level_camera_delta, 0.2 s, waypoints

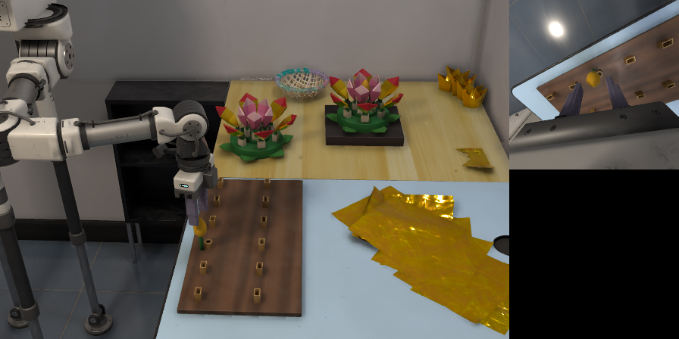R -143 829 1138, 0 100 0, 30 0 95, 43. Base. Camera 942, -1 54 84, 100 3 0

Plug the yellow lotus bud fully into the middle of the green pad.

R500520498 B500500500
